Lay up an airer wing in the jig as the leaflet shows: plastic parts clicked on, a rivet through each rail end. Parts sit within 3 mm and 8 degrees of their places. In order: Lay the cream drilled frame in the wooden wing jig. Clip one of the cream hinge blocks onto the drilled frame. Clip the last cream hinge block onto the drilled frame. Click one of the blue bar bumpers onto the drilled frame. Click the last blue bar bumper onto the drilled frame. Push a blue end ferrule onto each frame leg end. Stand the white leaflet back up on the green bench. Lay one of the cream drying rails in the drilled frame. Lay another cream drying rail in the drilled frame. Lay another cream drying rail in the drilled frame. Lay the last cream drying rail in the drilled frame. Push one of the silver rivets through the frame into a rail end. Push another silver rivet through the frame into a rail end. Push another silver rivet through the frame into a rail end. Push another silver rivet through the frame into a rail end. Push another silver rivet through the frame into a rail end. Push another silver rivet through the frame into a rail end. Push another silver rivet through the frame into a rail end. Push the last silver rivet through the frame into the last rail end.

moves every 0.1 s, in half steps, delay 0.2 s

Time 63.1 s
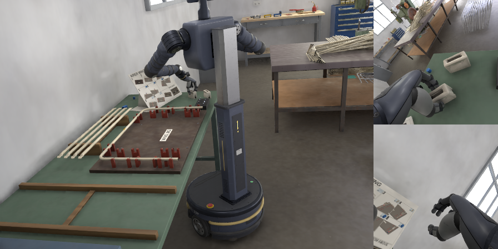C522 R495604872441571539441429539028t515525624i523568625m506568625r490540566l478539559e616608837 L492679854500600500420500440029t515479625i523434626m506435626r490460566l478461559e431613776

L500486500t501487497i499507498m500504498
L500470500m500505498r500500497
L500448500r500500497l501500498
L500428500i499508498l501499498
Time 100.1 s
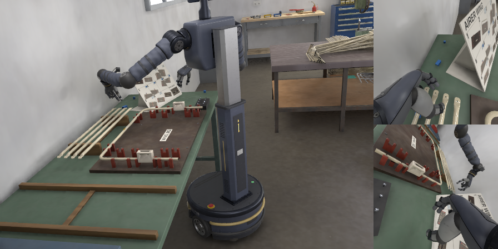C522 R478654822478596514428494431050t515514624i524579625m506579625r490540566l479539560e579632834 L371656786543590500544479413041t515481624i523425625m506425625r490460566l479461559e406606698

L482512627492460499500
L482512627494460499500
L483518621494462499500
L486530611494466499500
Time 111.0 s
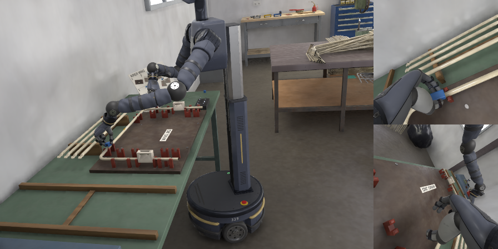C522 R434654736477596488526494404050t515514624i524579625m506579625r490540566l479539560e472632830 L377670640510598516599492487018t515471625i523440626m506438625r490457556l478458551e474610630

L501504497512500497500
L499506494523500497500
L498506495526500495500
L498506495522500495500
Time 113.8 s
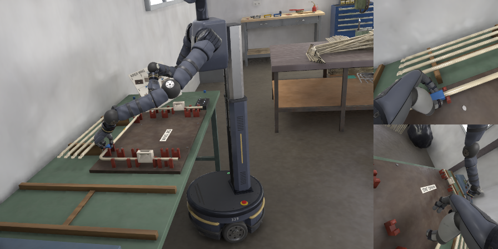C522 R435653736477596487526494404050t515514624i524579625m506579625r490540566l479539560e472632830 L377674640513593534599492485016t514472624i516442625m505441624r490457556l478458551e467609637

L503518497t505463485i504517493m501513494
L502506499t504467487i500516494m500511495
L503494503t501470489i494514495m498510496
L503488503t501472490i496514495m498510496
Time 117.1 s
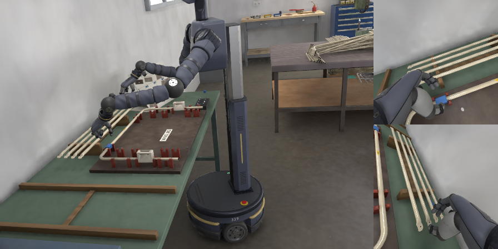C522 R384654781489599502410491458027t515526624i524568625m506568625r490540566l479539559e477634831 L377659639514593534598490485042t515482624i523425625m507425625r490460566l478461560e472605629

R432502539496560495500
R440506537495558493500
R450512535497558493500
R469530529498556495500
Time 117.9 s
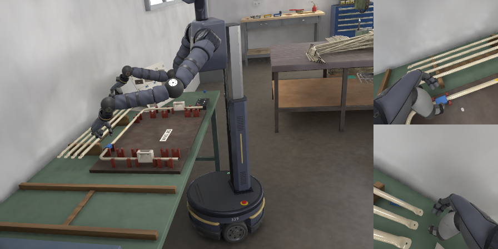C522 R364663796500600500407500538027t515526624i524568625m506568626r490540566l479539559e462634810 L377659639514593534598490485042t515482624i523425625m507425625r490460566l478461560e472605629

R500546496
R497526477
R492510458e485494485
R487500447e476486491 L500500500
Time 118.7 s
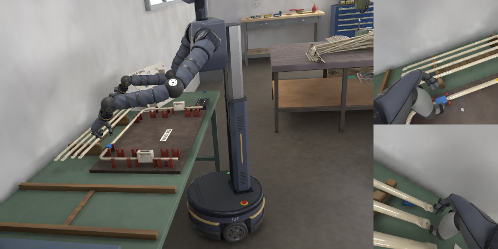C522 R362675785500600500408500540027t514526624i524568625m506568626r490540566l479539559e460634806 L377659639514593534598490485042t515482624i523425625m507425625r490460566l478461560e472605629

R488500444e473484475
R488500444i499500501
R488498448
R490486458
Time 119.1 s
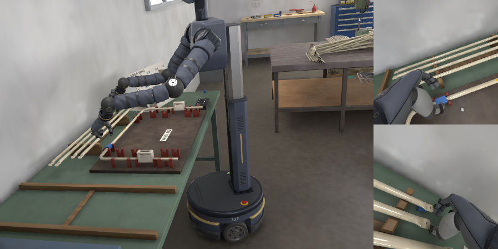C522 R359675773500600500408500540027t515526624i524568625m506568626r490540566l479539559e454630802 L377659639514593534598490485042t515482624i523425625m507425625r490460566l478461560e472605629

R495472474
R499456494
R501446508i501500499
R502452514e491492519
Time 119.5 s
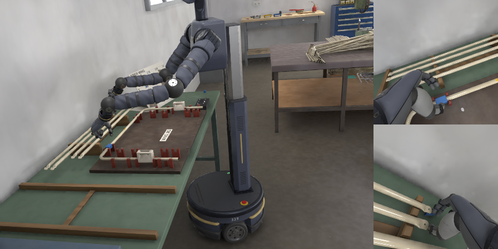C522 R357671765500600500408500540027t515526624i523568626m506568626r490540566l479539559e451628796 L377659639514593534598490485042t515482624i523425625m507425625r490460566l478461560e472605629

R502470510e491492519
R500486504e494494511
hold
hold
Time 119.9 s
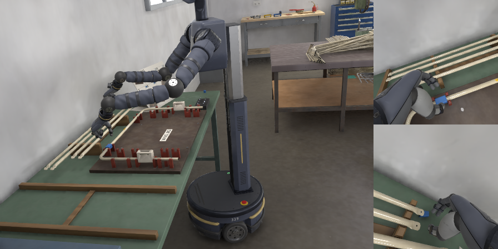C522 R358662767499600500408500540027t515526624i524568625m506568626r490540566l479539559e450626799 L377659639514593534598490485042t515482624i523425625m507425625r490460566l478461560e472605629

hold
R496496502500494500500t500492500i500507500m500507500
R491492504500486500500
R483488505500474500500
R475484507500462500500t500498500
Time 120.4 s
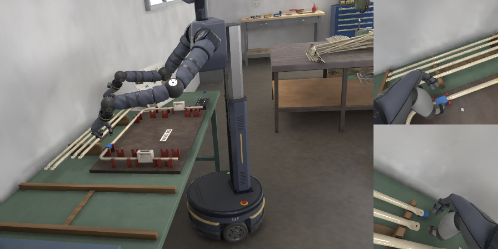C522 R357662767500600500408500538030t515525624i524569625m506569626r490540566l479539559e449626799 L377659639514593534598490485042t515482624i523425625m507425625r490460566l478461560e472605629

R469484509500454500500
R467490510500452500500
R473520508500460500500
R480548504498470501500
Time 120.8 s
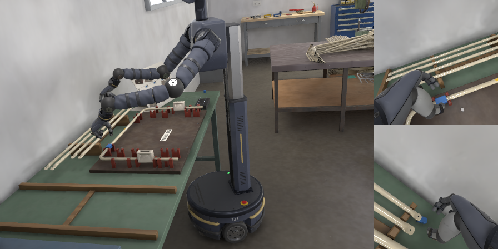C522 R352659769500600501401500514042t515518624i524575625m506575626r490540566l479539559e447623804 L377659639514593534598490485042t515482624i523425625m507425625r490460566l478461560e472605629

R491566504498484501500
R496564502
R502552499
R502532499500500500500
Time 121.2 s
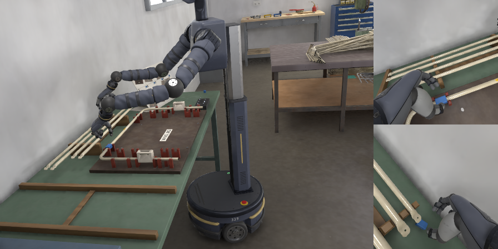C522 R348667770500600500400500491042t515518624i524575625m506575626r490540566l479539559e445621806 L377659639514593534598490485042t515482624i523425625m507425625r490460566l478461560e472605629

R502514499
R500504500
hold
hold
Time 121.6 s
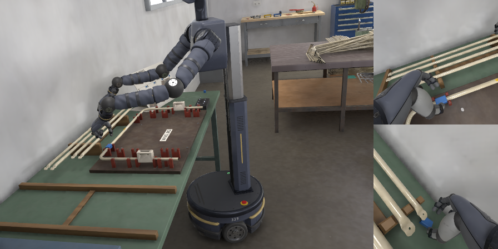C522 R348675770500600500400500491042t515518624i524575625m506575626r490540566l479539559e446622804 L377659639514593534598490485042t515482624i523425625m507425625r490460566l478461560e472605629

R500512500500502500500t500505500i500497500m500495500
R501526502500504500500i500496500
R501538502500504500500t500505500i500496500m500494500
R500542500t500504500i500496500m500494500
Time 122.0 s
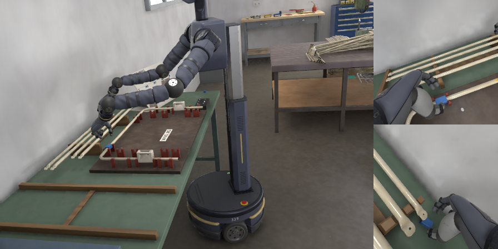C522 R348676770500600500400500491040t515519624i524574625m506574626r490540566l479539559e446622804 L377659639514593534598490485042t515482624i523425625m507425625r490460566l478461560e472605629

R500536500t500504500i500496500m500494500
R500524500t500504500i500496500m500494499
R500512500t500504500i500496500m500494499
Rt500504500i500496500m500495500
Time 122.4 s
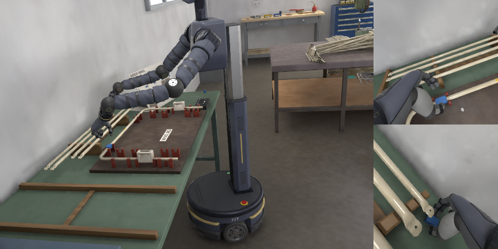C522 R348685770500600500400500493026t515526624i524568625m506565626r490540566l479539559e446623801 L377659639514593534598490485042t515482624i523425625m507425625r490460566l478461560e472605629

Rt500499500i500496500m500501500
Ri500496500m500501500
Ri500496501
Ri500496500
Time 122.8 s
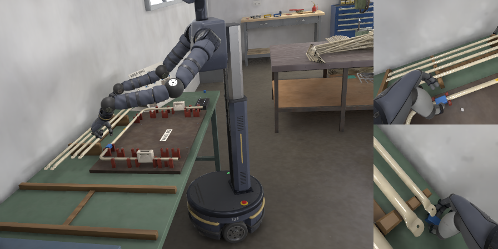C522 R348686770500600500400500493021t515527625i524564625m506562626r490540566l479539559e446623800 L377659639514593534598490485042t515482624i523425625m507425625r490460566l478461560e472605629

Rt500503500i499500500m500499500
Rt500508499i499499499m500497499r500500499l500500499
R501498502t501513497i499497498m500495498r500500497l501500497
R500488500i499494498m500495498
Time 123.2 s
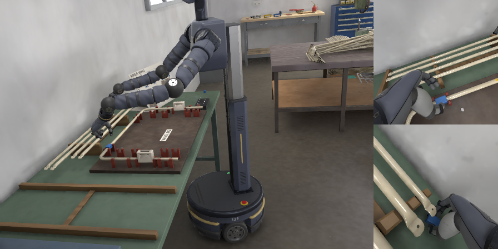C522 R348686770500600500400500493021t515527625i524562626m506562625r490540566l479539559e446623800 L377659639514593534598490485042t515482624i523425625m507425625r490460566l478461560e472605629

R500472500t501511497i499493498m500494498r500500497
R500448500r500500497l500500498
R503426501500502500500l500500498
R512412497m499494498r500500497l500500498
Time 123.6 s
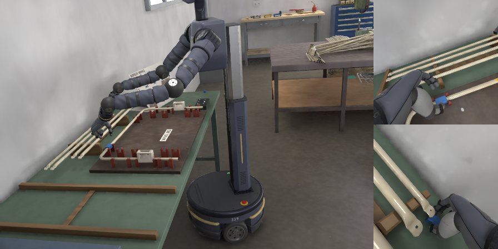C522 R348683770500600500400500493018t515529624i523562625m507562625r491540563l479539557e446623801 L377659639514593534598490485042t515482624i523425625m507425625r490460566l478461560e472605629

R528412490497504499500r499500497l500501498e508504529
R559424476493510499500e526520530
R590438462491514500500r500501498l500501498
R609454454489516500500
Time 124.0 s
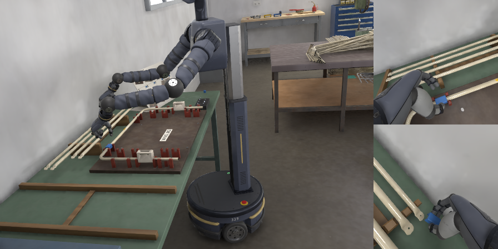C522 R350666769500600499400500495018t515529624i523561625m506561625r490540559l479540554e447623807 L377659639514593534598490485042t515482624i523425625m507425625r490460566l478461560e472605629

R614466452488516499500
R616484451488516499500r500501499l500501499
R616502451487518499500
R611520453488518499500
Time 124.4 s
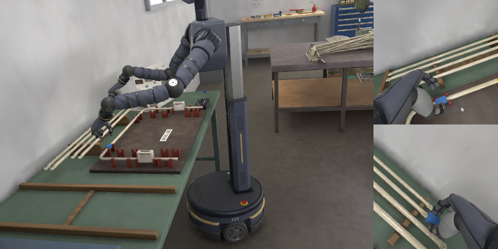C522 R372655760498600492400499506018t515529624i523561625m506561625r491541558l479541552e458632809 L377659639514593534598490485042t515482624i523425625m507425625r490460566l478461560e472605629

R601532457491514500500r499501499
R577546466493510499500
R549554478495508498500
R524544489497504499500e530508504
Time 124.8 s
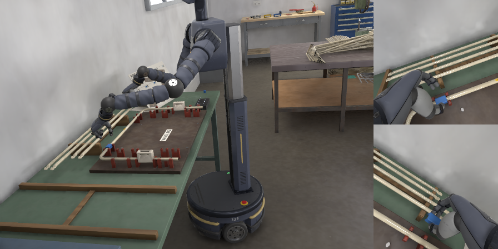C522 R395658750496599484402499518018t515529624i523561625m506561625r490542557l478541551e474641807 L377659639514593534598490485042t515482624i523425625m507425625r490460566l478461560e472605629

R509530496
hold
R500506500
R500500500
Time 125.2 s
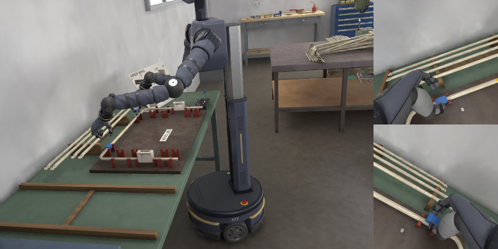C522 R401667747496598482402500522018t515529624i523561625m506561625r490542556l478542551e482643806 L377659639514593534598490485042t515482624i523425625m507425625r490460566l478461560e472605629

hold
R500500500
R500506500497496499500
R500512500496494500500
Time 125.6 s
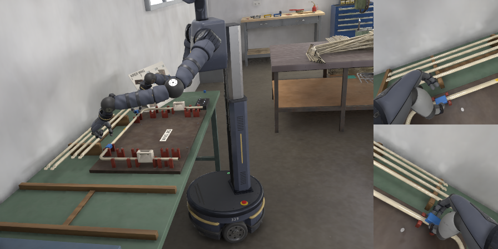C522 R401667747496598482402500522018t515529624i523561625m506561625r490542556l478542551e482643806 L377659639514593534598490485042t515482624i523425625m507425625r490460566l478461560e472605629

R500516500
R500514500
R501508502
R502504504
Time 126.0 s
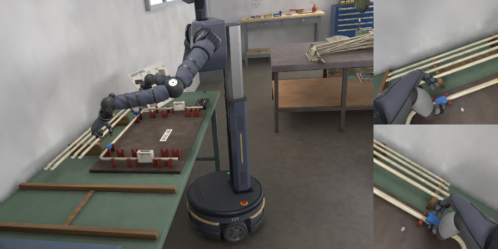C522 R401670747497598480402501519018t515529624i523561625m506561625r490542556l478542551e483643808 L377659639514593534598490485042t515482624i523425625m507425625r490460566l478461560e472605629

R502500505
R500500504502500499500
R499502498514500496500
R499506494524500496500t499512497i500495499r500501499l500500499e462492488
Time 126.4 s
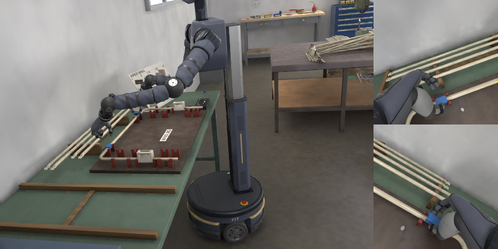C522 R402671748497598480402501519018t515529624i523561625m506561625r490542556l478542551e484644808 L377659639514593534598490485042t515482624i523425625m507425625r490460566l478461560e472605629

R499506494526500495500e452486495
R498504496522500495500
R498506496
R498508496
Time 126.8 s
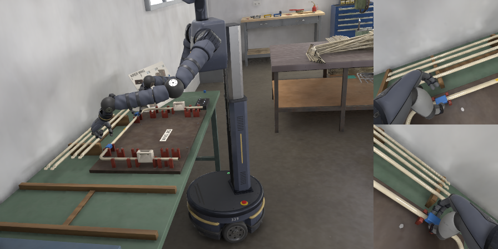C522 R401672747500600495402501519018t515529624i524562626m506561625r490543556l478542551e477642807 L377659639514593534598490485042t515482624i523425625m507425625r490460566l478461560e472605629

R499510498
R500510500
hold
R500502500
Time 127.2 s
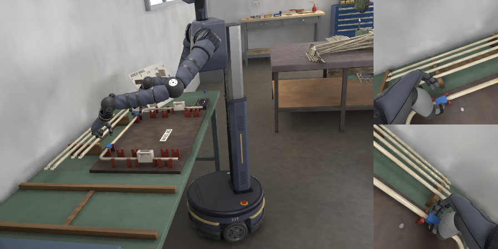C522 R401674747501600498402501519018t515529624i524561626m506561625r490543556l478542550e475642805 L377659639514593534598490485042t515482624i523425625m507425625r490460566l478461560e472605629

hold
hold
R500502500t502522493i498490496m500489495r500500501l501500501
Rt504535485i497483493m499483491r500500502
R500506500t505541480i496480491m499480489r500500501
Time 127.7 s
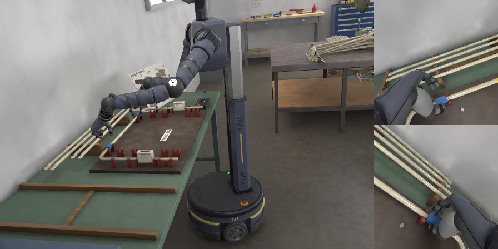C522 R401674747501600498402501519018t515529624i524561626m506561625r490543556l478542550e476642805 L377659639514593534598490485042t515482624i523425625m507425625r490460566l478461560e472605629

R500508500t505541479
R500512500i497480491r500500499
R501516502502500499500i498479491
R502518504
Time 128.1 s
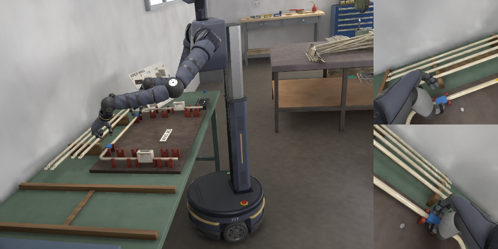C522 R401674746500600498402501519016t514530624i522561625m502560624r490543557l478542551e476642805 L377659639514593534598490485042t515482624i523425625m507425625r490460566l478461560e472605629

R502522504
R502526504
R502528504
R502528504
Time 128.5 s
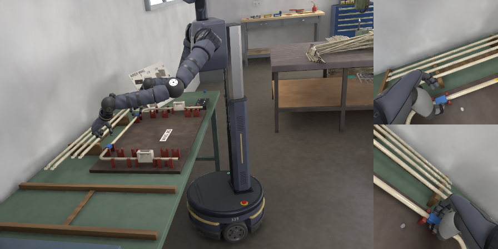C522 R401675746500600498402500519015t513530624i520560625m501560624r490543556l478542551e476642805 L378658639514593534598491485042t515482624i523425625m507425625r490460566l478461560e472605629

hold
R501530506
hold
Rm504482492l500500499
hold
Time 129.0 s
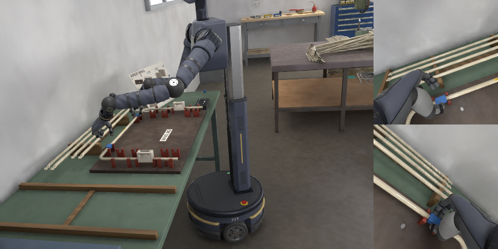C522 R401675746499600498402500519015t513529624i520560625m501559623r490543556l478542551e476642804 L378658639514593534598491485042t515482624i523425625m507425625r490460566l478461560e472605629

R502528504t507539482i501481492m503483492
R501524502t505534486i501484494m499486494
R500516500t504530489i500486495m498488495
R502506499t502528490i498487496m497489496
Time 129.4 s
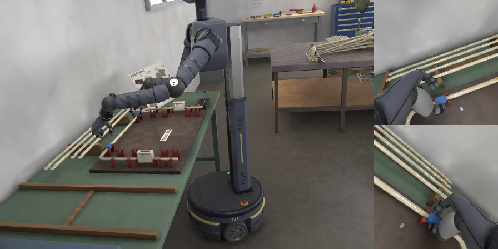C522 R401675747499600498402500519015t515529624i523560625m509559624r490543556l478542551e476642805 L378658639514593534598491485042t515482624i523425625m507425625r490460566l478461560e472605629

R502496499t502526491i498488496m499490496 L497502497
R501492497t502525492i498488496
R500488500t502523492i498488496
R500488500
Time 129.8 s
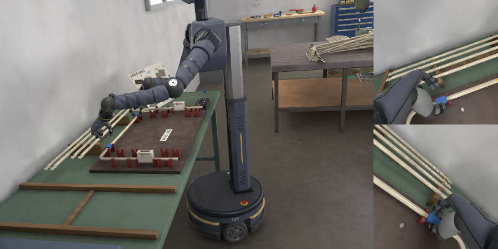C522 R401674747501600499402501519017t515529624i524561625m506560625r490543556l478542551e476642804 L377659639514593534598490485042t515482624i523425625m507425625r490460566l478461560e472605629

Rt502522493i498489496m500490496
hold
hold
R500506500t501521493e496498506 L501502502
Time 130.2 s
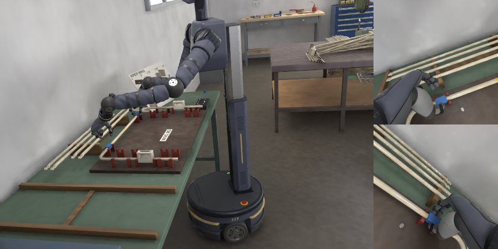C522 R401673747501600499402501519017t515529624i523561625m506560625r490543556l478542551e476642804 L377658639514593534598490485042t515482624i523425625m507425625r490460566l478461560e472605629

R500512500m500491496
hold
R502502499i499490497
hold
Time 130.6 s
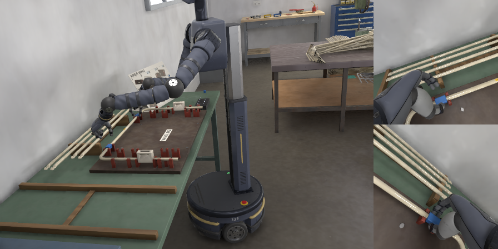C522 R401675747501600499402501519017t515529624i523561625m507560625r490543556l478542551e475642805 L377659639514593534598490485042t515482624i523425625m507425625r490460566l478461560e472605629

hold
Rt501511497i499495498m499495498 L500474500
Rt500499500i499500500m500499500 L500452500
Rt500498500i500501500m500501500 L499460498
R500498500t500498500i500503500m500503500 L500486500
